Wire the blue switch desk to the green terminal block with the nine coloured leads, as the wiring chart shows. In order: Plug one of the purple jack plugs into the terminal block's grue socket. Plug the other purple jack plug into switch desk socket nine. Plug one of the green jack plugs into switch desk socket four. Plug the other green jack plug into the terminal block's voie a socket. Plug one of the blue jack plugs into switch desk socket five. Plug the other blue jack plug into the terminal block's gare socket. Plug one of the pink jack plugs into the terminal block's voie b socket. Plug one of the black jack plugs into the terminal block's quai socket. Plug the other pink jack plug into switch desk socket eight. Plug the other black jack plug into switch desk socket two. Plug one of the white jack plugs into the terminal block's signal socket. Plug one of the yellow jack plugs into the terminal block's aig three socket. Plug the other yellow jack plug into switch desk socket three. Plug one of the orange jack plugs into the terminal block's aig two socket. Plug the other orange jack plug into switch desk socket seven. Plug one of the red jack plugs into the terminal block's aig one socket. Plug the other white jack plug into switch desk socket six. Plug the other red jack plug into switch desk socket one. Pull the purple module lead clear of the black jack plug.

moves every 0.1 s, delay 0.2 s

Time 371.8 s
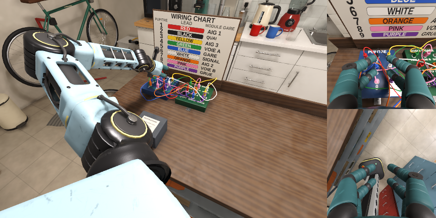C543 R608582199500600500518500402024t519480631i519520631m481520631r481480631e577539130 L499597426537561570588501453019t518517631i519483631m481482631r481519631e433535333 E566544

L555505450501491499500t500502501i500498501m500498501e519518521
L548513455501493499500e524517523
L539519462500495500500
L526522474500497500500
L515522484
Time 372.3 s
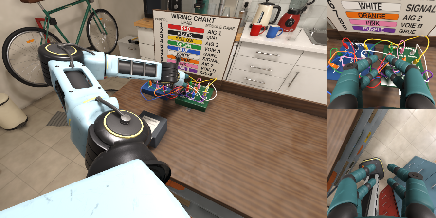C543 R608581199500600500519500402024t519480631i519520631m481520631r481480631e577539130 L521598406528560575594500465016t519516631i519484631m481484631r481517631e437543338 E566544

L507517492
L502511496
hold
hold
hold
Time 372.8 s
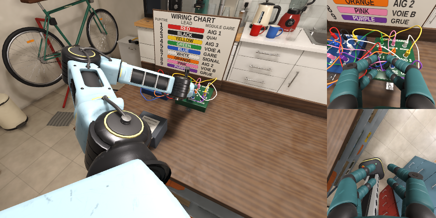C543 R607581199500600500518500402024t519480631i519520631m481520631r481480631e577539130 L528606399525560576595501468017t518517631i519484631m481483631r481517631e444546343 E566544

hold
hold
hold
L499500500
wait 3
L501501504
L502503509
L503505511
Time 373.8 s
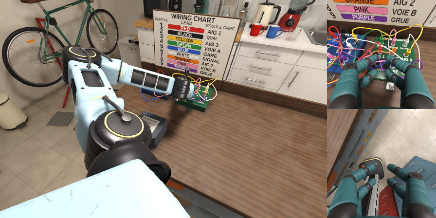C543 R607581199500600500518500402024t519480631i519520631m481520631r481480631e577539130 L528607400525560576595500468017t518517631i519484631m481483631r481517631e444546343 E566544

L503506511t500495500i500505500m500504500r500496500
L502505508
L500504505t500494500i500505500m500504500r500495500
L500502502t500494500i500505500m500504500r500495500
Lt500495500i500505500m500504500r500495500
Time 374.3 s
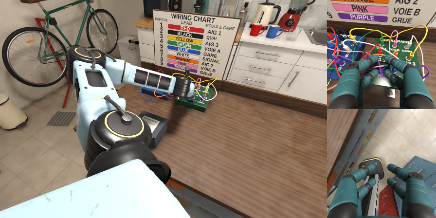C543 R607581199500600500518500402024t519480631i519520631m481520631r481480631e577539130 L529609404525560576595500468009t518512631i519487631m481486631r481514631e446547345 E566544

Lt500494500i500505500m500504500r500495500
Lt500494500i500505500m500505500r500495500
Lt500494500i500505500m500505500r500495500
Lt500495499i500506499m500505500r500495500
Li500508499m500506500r500494500
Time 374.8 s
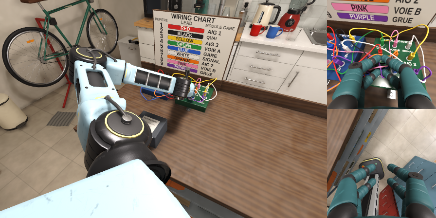C543 R607581199500600500518500402024t519480631i519520631m481520631r481480631e577539130 L529610405525560576595500468000t518505632i519492632m481490631r481508631e447547345 E566544

L500498500m500507499r500493499
L504493502500501500500m500509498r500492498
L509488506500503500500t500490495i500514493m500513493r500487493
L514486512500505499500t500481490i500526484m500526485r500474485
L517489518501507499500t500474483i500537473m500537474r500464473
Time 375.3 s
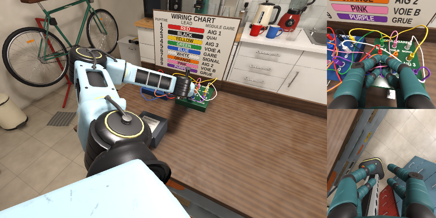C543 R608581199500600500518500402024t519480631i519520631m481520631r481480631e577539130 L530609405526560575595501467000t518505633i519493634m481491633r481507633e447547345 E566544

L516494523501507499500t500472482i500539470m500539471r500461471
L514496523501506500500m500539471r500462471
L509498520
L507498515m500537472
L505498512500501499500
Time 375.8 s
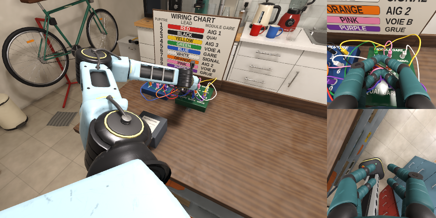C543 R607582199500600500519500402024t519480631i519520631m481520631r481480631e577539130 L536606413532560573591500460000t518503632i519494633m481494632r481504632e450549347 E566544

L505498509
L504498508
hold
L501498504501500500500
L501499502
